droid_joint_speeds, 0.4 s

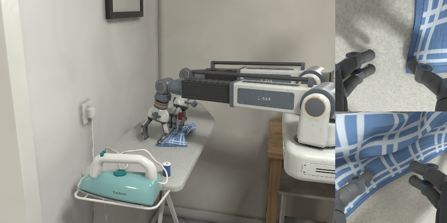R joints 15 87 139 22 -85 -88, 620 -225 911, 12 35 -93, 29 88 37, 52, tips 0 -35 146, 12 33 147, -12 33 147. L joints -21 87 193 -3 -74 14, 682 -56 904, 24 -3 -97, -96 13 -24, 45, tips 0 32 145, 12 -30 146, -12 -30 146. Torso joints 659. Camera 209 1355 1451, 27 -92 -28, -96 -28 0

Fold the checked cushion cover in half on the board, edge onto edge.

[-0.01, 0.18, -0.002, -0.05, -0.18, 0.02, 0.55, 0.000, 0.012, -0.003, 0.000, 0.008, 0.000, 0.000, 0.007, 0.000, 0.00, 0.00, 0.000, 0.00, 0.00, 0.00, 0.62, 0.000, 0.000, 0.000, 0.000, 0.000, 0.000, 0.000, 0.000, 0.000, 0.000]
